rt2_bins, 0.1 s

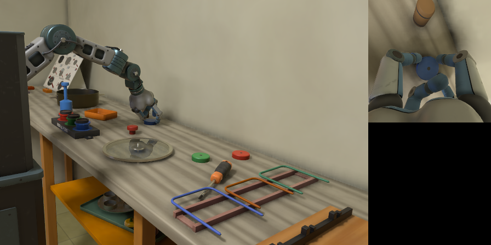R 259 -698 23, 20 -52 -83, -93 -36 0, 53, tips 0 -37 157, 33 0 157, 0 35 158, 24 0 98. Base. Camera -947 62 370, 76 -60 -24, -61 -79 4

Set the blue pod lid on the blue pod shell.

0 128 128 128 128 128 128 195 128 128 128 128 128 128 128 128 128 128 128 128 128 128 128
